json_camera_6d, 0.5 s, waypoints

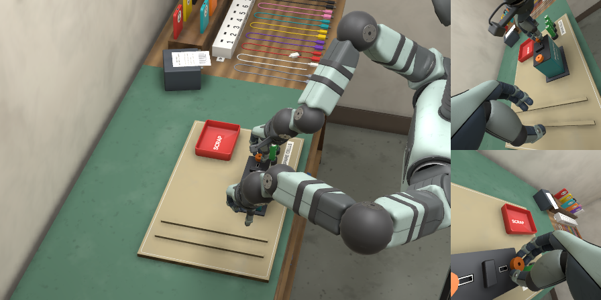R 89 14 1904, -2 75 66, -40 -62 68, 18, tips 13 24 104, 20 55 105, 5 54 105, -8 34 56. L 41 146 1700, -2 75 66, 37 62 -69, 34, tips 13 -16 104, 20 -62 105, 5 -62 105, -8 -34 55. Base. Camera 2236, 2 -75 -66
{"right": {"position": [0.089, 0.014, 1.904], "rotation": [-0.917, 0.249, -0.312, -0.398, -0.615, 0.680], "gripper": 0.018, "thumb": [0.013, 0.024, 0.104], "index": [0.020, 0.055, 0.105], "middle": [0.005, 0.054, 0.105], "ring": [-0.008, 0.034, 0.056]}, "left": {"position": [0.041, 0.146, 1.700], "rotation": [0.928, -0.231, 0.292, 0.372, 0.620, -0.691], "gripper": 0.034, "thumb": [0.013, -0.016, 0.104], "index": [0.020, -0.062, 0.105], "middle": [0.005, -0.062, 0.105], "ring": [-0.008, -0.034, 0.055]}, "base": [0.000, 0.000, 0.000]}

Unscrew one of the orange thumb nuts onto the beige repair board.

{"right": {"position": [0.088, 0.014, 1.903], "rotation": [-0.771, 0.411, -0.486, -0.636, -0.523, 0.567], "gripper": 0.001, "thumb": [0.014, 0.036, 0.101], "index": [0.019, 0.048, 0.103], "middle": [0.005, 0.047, 0.103], "ring": [-0.008, 0.034, 0.052]}, "left": {"position": [0.041, 0.146, 1.700], "rotation": [0.928, -0.232, 0.292, 0.372, 0.620, -0.691], "gripper": 0.033, "thumb": [0.013, -0.015, 0.104], "index": [0.020, -0.063, 0.105], "middle": [0.005, -0.062, 0.105], "ring": [-0.009, -0.034, 0.056]}, "base": [0.000, 0.000, 0.000]}
